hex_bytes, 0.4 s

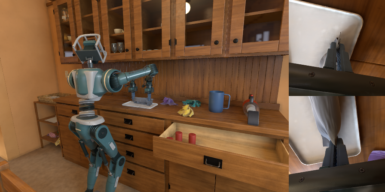R 41 353 1566, 0 100 1, 51 0 86, 3. L -129 354 1669, 0 100 0, 51 0 86, 5. Base. Camera 599, -1 20 98, 100 3 0

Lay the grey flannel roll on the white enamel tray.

80373889B800800800FCB7FC73589C800800800F69800800800
